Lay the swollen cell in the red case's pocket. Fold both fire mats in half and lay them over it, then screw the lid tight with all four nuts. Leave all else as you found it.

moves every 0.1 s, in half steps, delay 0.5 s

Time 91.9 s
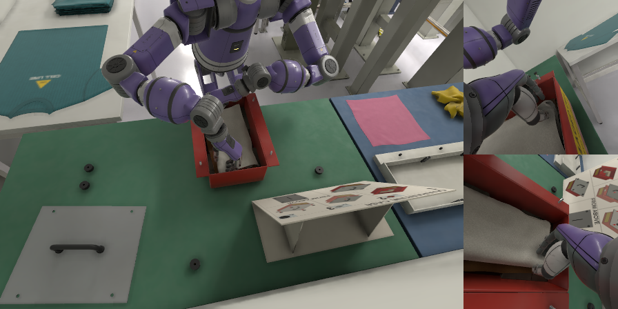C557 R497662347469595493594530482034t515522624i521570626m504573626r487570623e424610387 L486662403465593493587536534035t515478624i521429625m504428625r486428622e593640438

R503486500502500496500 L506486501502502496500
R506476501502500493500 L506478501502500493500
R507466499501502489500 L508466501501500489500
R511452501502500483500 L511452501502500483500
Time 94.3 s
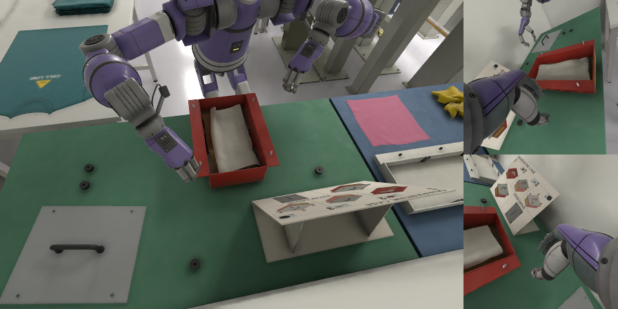C557 R471633324506600504571499429040t515519624i521575626m504575625r487574622e410600398 L559628406499600499560501580040t515481625i521426625m504425625r488425621e629606465

R436500453502534499500 L625488504500468500500e500484558
R438500452500534497500e511494489 L625490504502468499500e500488546
R440500455500532497500 L622490504502468499500e497488532
R445498462499528498500 L606490504500472497500
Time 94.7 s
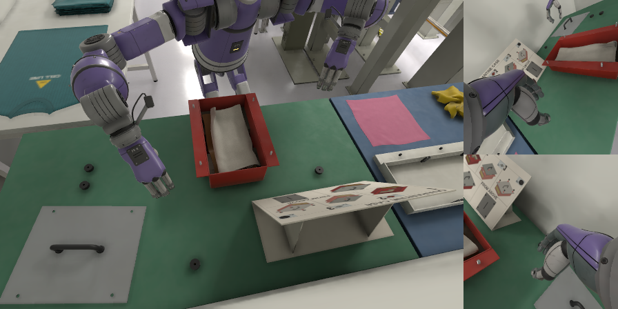C557 R456633313509599505549499413040t515519624i521575626m504575625r487574622e411600398 L588626407499600500536500593040t515481625i521426625m504425625r488425621e634603489

R454502467500524500500 L589494504500478497500
R468500475500518500500 L567494501499484498500
R478500482500514500500 L548496500500488500500
R487500490500508500500 L527498502500492500500
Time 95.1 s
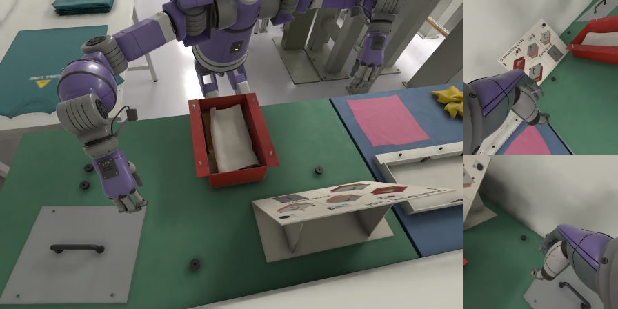C557 R444633305512599504529500404040t515519624i521575626m504575625r487574622e412600396 L611623407499600500517500599040t515481625i521426625m504425625r488425621e634600498

hold
R497500500 L502500499
hold
L500500500
